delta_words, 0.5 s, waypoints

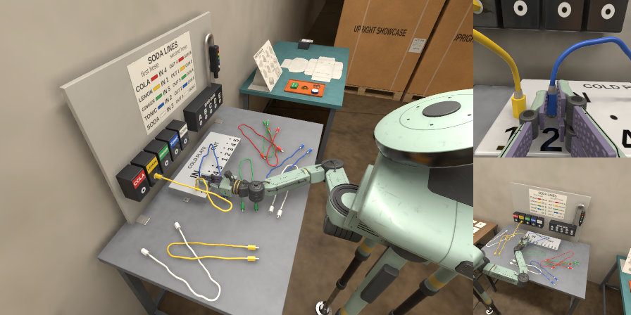R -154 839 796, -93 7 36, 36 -3 93, 11. Base. Camera 915, -1 66 75, 100 1 0

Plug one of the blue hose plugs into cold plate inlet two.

R left 3 down 2 away 2 tipleft 1 close 11 B500500500
